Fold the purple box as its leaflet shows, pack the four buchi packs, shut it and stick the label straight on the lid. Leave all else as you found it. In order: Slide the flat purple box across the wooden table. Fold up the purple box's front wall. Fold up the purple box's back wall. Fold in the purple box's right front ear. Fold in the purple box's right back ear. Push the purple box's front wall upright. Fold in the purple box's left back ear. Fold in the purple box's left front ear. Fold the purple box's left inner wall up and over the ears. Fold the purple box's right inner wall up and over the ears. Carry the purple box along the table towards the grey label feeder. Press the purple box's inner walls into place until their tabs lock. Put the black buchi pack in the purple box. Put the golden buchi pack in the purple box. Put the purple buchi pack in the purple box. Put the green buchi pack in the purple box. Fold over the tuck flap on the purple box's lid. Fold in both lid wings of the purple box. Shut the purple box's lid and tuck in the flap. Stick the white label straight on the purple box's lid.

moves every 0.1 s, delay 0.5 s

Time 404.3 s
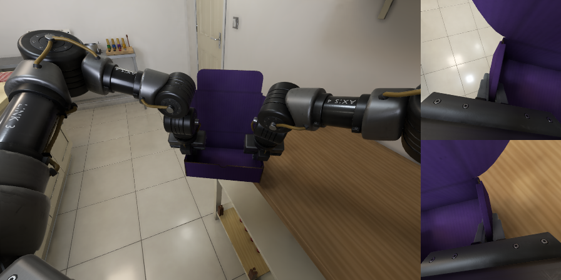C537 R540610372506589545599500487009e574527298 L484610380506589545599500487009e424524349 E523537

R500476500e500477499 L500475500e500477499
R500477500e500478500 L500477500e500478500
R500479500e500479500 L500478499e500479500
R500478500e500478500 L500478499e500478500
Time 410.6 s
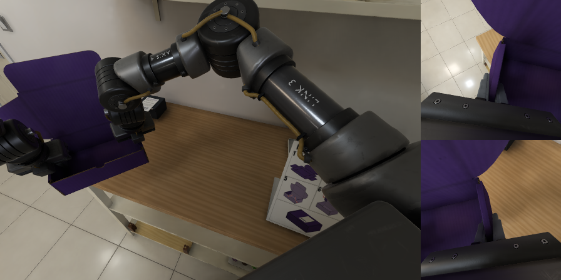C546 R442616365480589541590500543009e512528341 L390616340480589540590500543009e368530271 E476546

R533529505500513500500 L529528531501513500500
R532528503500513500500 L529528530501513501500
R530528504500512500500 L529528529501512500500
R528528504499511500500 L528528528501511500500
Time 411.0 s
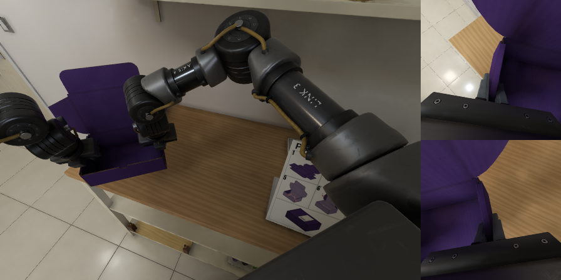C546 R458627368489588545597500523009e518535347 L403627355489589544597500523009e377539283 E476546

R526528504499511500500 L527528527501511500500
R524528503500511500500 L525527525501510500500
R519528502500509500500 L521528519501508500500
R514527502500506500500e503519501 L515527513501506500500
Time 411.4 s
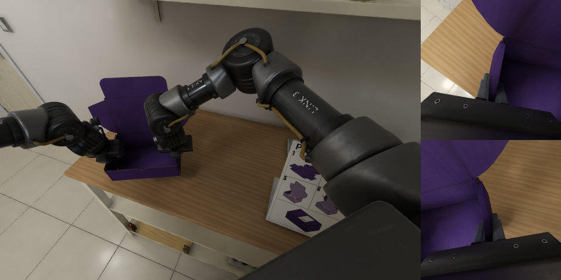C546 R472639370498589546600500504009e522544350 L415639368498589545600501504009e389549292 E476546

R507524501e499515499 L507524507
R502518500 L502519502
R499509499 L499510500
R500503499499500500500
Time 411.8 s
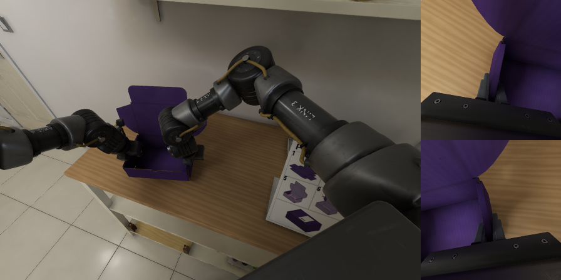C546 R482650372504589546599501489009e525551351 L425650378504589545599500489009e399558296 E476546

hold
hold
R500500500
hold
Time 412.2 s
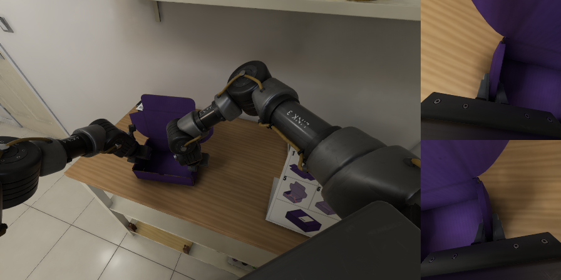C546 R486661372507589546599500484009e525559351 L429661382507589545599500484009e408568298 E476546

R500501500500500500519 L500501500501500500519
R500503499499501500500 L500503500
R500504499 L500504501
hold
R499493495 L499494495
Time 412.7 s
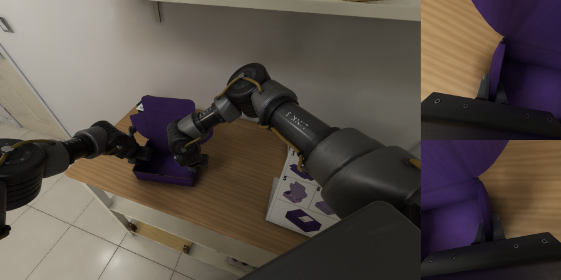C546 R486661372507589545599500484009e525559351 L429661381507589545599500484009e408568299 E476546

R498474486 L497476485
R498459480 L495459479
R501455477500502501500e498465500 L494452475501499498500e463458488
R514469483498507502500e508471502 L493459474500495495500
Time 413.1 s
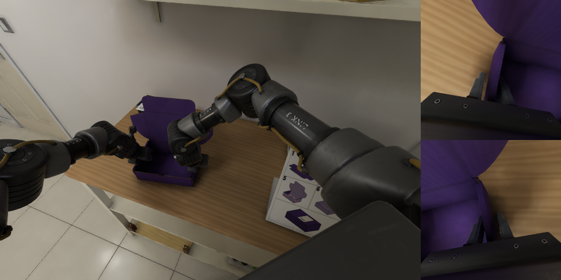C546 R485662372507589544599500484028e525559351 L429662382507589545599500484028e408568299 E476546

R534492494494514505500e531487509 L491470476498490490500
R550509504491520507500e551502514 L490479478497486486500
R562517509490523506500e562507513 L482482479496484485500
R576521510489525502500e567512510 L470479478495483486500
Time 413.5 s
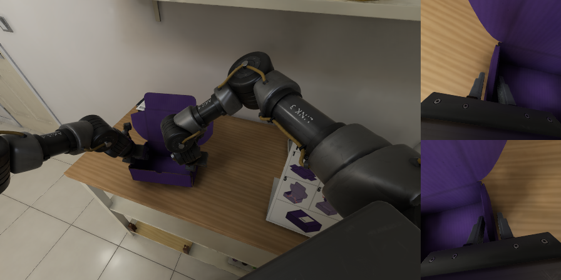C546 R485648365507589544598501483028e525548351 L428648374508589545599499484028e396555295 E476546

R500500499500500499500 L500498498500501500500
hold
R501502499500503498507 L496498498
hold
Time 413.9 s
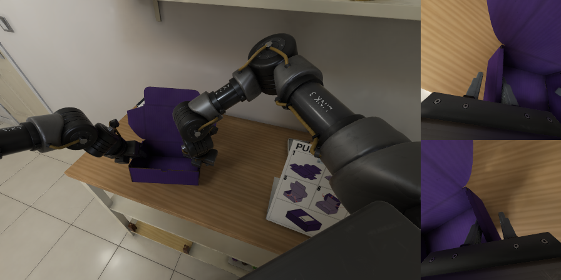C546 R492644363499594535593514465036e540544355 L432639365516588545598482500036e386550290 E476546

hold
hold
hold
hold
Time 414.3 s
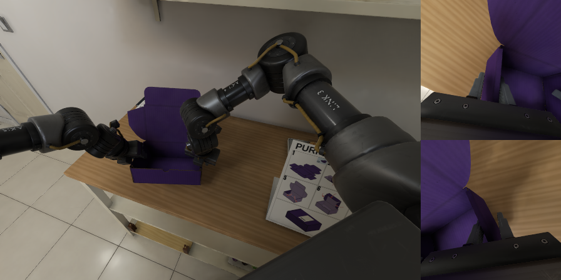C546 R492643363497593536593515466030e541544355 L433639365516588545598482500029e387550291 E476546

R499505504503502498494 L496505506504502499500
R498510507507504497500 L494511512507503498500
R496513508509505497500 L492515515508504498500
R496513508509505497500 L491515515509504498500
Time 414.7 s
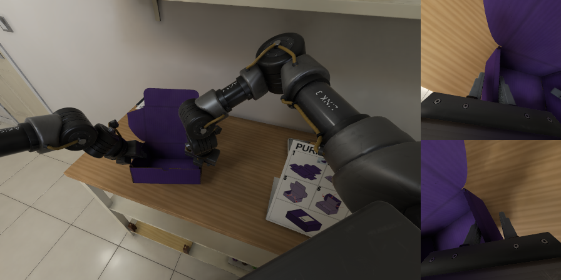C546 R492644362499593535593514465037e540544355 L432639365517588545598482499028e386550290 E476546

R496513507509505497500 L492514515510504498500
R497513507509505497500 L493514515509504498500
R496513507509505498500 L493514515509504498500
R496513507509504497500 L493514515509504498500
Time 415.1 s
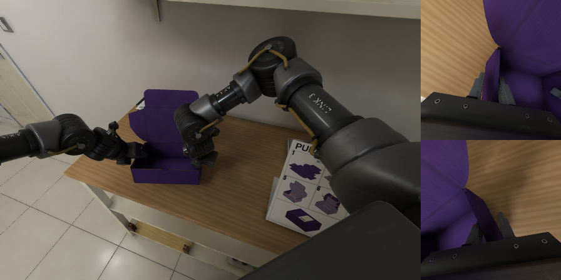C546 R491646364502591541592515463032e536546354 L431642368520585550598480495028e385553289 E476546

R497513506508504497500 L493513513508504499500
R497512505507504498500 L494512511507503499500
R499511503 L496511506
R501510501 L497509502502500500500
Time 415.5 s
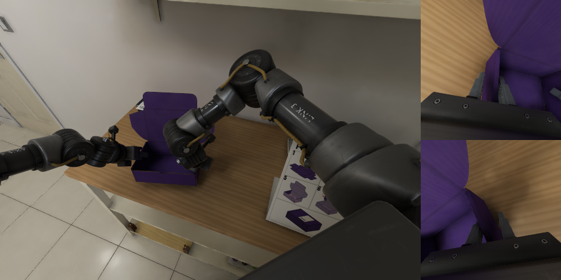C546 R489652368509584553589517458031e523553351 L429649376527576559596477485028e383564287 E476546

R502506500 L498508500
hold
hold
R502504501
